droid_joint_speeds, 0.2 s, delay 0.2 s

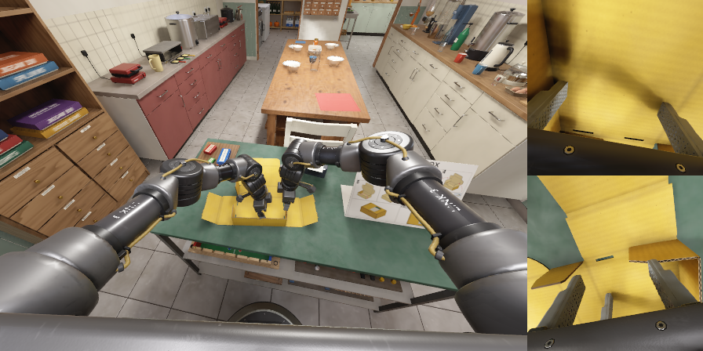R joints 80 5 -112 68 -62 -6 68, 580 -82 84, 11 1 -99, -99 6 -11, 77. L joints 68 -1 -103 47 -55 2 46, 564 6 17, -1 -24 -97, 100 -5 0, 109. Torso joints 838. Base. Head 2 49. Camera 126 3 752, 66 2 -75, 3 -100 0

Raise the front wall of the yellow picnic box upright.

[0.00, 0.00, 0.00, -0.01, 0.00, 0.00, 0.00, 0.30, 0.09, 0.04, 0.05, 0.10, -0.09, 0.00, 0.05, 0.00, 0.002, 0.000, 0.000, 0.00, 0.00, 0.00]
